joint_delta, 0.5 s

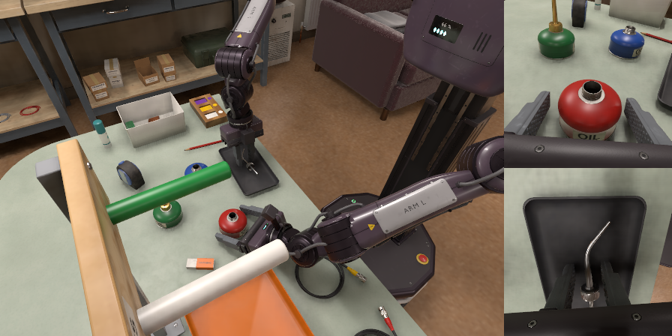R joints 76 53 -100 85 -61 1 38, 500 -271 20, 2 18 -98, -99 11 0, 30. L joints 53 1 -70 27 -28 30 -150, 653 -106 23, 32 -87 -37, -94 -34 0, 88. Torso joints 765. Camera 870 261 668, -41 -55 -73, -81 59 1

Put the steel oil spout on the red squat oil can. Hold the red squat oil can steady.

R498498500497502501499470 L502492497487501504501460
